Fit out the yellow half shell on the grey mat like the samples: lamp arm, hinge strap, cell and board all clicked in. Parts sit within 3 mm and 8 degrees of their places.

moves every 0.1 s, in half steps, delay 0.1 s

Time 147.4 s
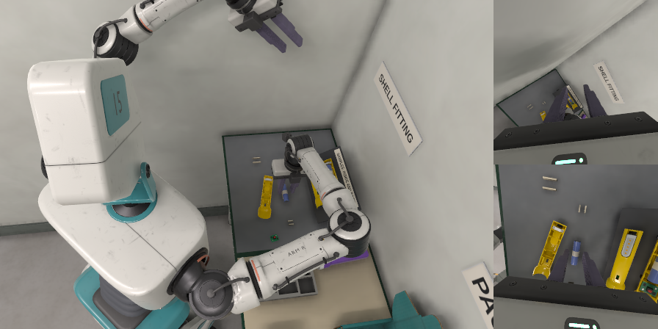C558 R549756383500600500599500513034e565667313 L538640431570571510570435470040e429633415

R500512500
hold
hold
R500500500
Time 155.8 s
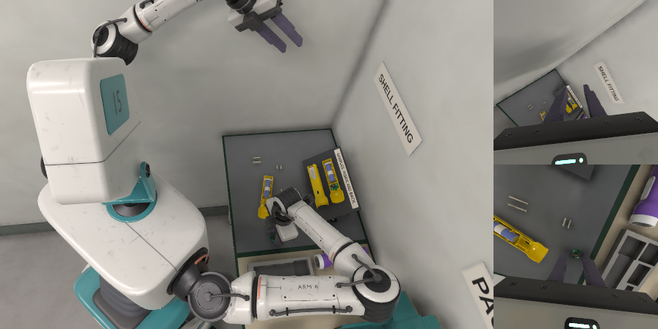C558 R538760343500600500534500406034e572664282 L538640431570571510570435470040e429633415

hold
R500500500500500500466
hold
hold
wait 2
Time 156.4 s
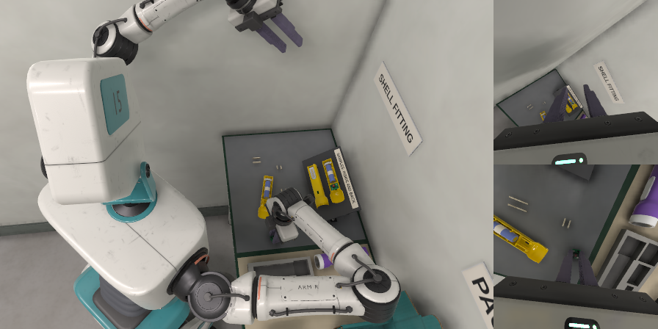C558 R538760343500600500534500406008e572664282 L538640431570571510570435470040e429633415

hold
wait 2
R499476506500504500500
R496452518500508500500
R489446551498522500500
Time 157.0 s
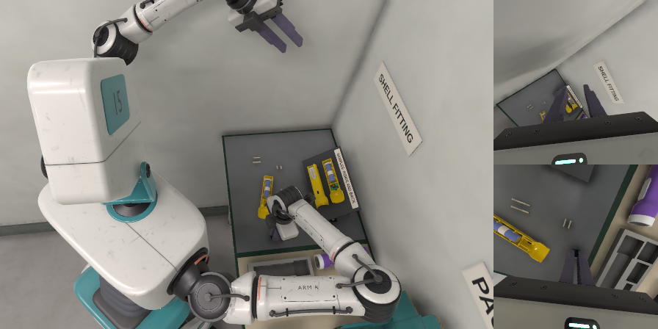C558 R538756343500600500532500405008e571663282 L538640431570571510570435470040e429633415

R483452582498538500500
R477466603498546500500e481472604
R476484605498548500500e471478610
R480502586498538500500
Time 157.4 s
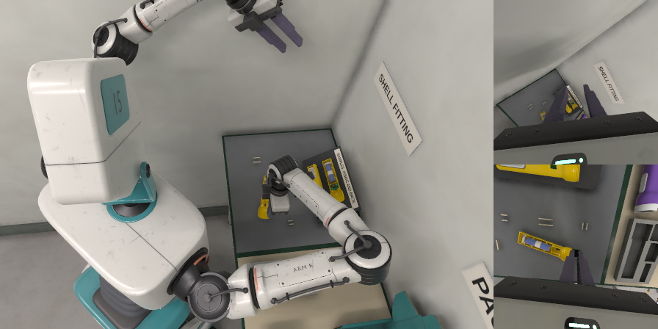C558 R534747362500600498504498400008e569657297 L538640431570571510570435470040e429633415

R488512559500526500500
R494512527502514500500
R498504508
hold
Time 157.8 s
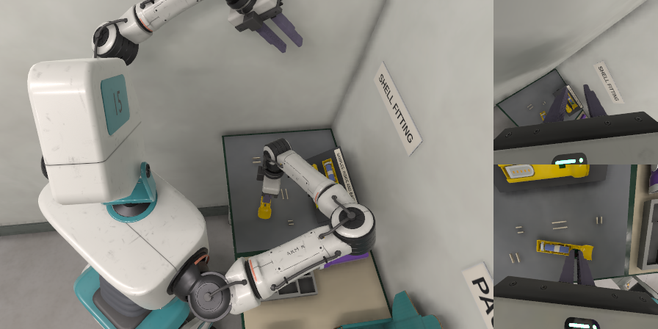C558 R531749372499600497487497401008e564657311 L538640431570571510570435470040e429633415

hold
R500506500
R502514500
R500520500
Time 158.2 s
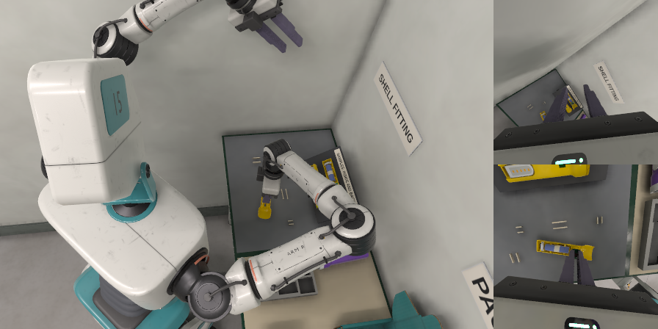C558 R531749372499600497487497401008e564657311 L538640431570571510570435470040e429633415

R500524500
R500522500
R500516500
R500508500
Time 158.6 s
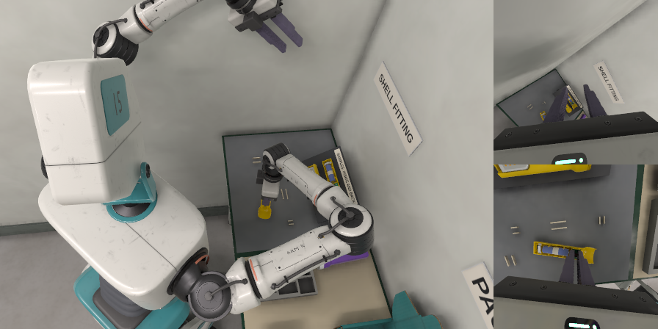C558 R531754372499600497487497401008e564659312 L538640431570571510570435470040e429633415

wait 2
R500504500
R500508500
R500512500
R500518500
R500522500
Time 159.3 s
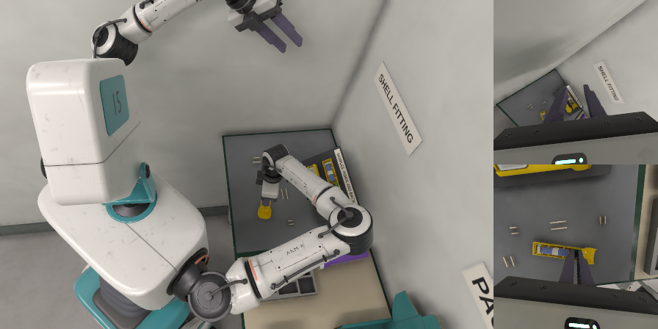C558 R531755372499600497487497401008e564660313 L538640430570571510570435470040e429633415

R500524500
R500524500
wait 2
R500512500
R500502500500500500510
